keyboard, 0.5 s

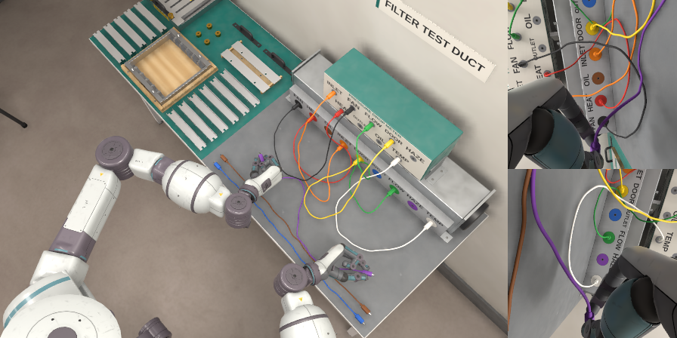R 169 1389 251, 86 41 -31, 31 7 95, 0, tips 20 44 153, 24 73 155, 9 56 78. L -134 1361 627, -24 47 85, -95 6 -30, 0, tips 20 -43 153, 24 -73 155, 9 -55 78. Base. Camera 1479, -11 91 40, 99 12 0

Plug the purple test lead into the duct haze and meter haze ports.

R> d3 r18 w25 k6 q18 thumb 0 4 -2 index 0 -4 -2 L> d86 r44 s60 e17 j1 x1 thumb 1 -9 -4 index 1 9 -3
